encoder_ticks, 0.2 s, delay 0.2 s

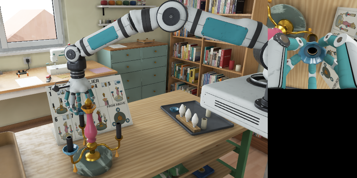R joints -46 66 50 0 64 92, 559 525 213, 0 1 -100, 70 -72 0, 51, tips 0 -33 146, 32 -11 146, 19 27 146, -20 27 146, -32 -11 146. Torso joints 850. Base. Camera -332 748 628, 82 -46 -34, -49 -87 -1
1521,2796,2616,2051,2774,3095,51,0,-33,146,32,-11,146,19,27,146,-20,27,146,-32,-11,146,850,0,0,2048

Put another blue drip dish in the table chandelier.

1521,2804,2612,2051,2769,3095,36,0,-20,140,12,-3,137,7,9,137,-8,7,136,-12,-2,136,850,0,0,2048
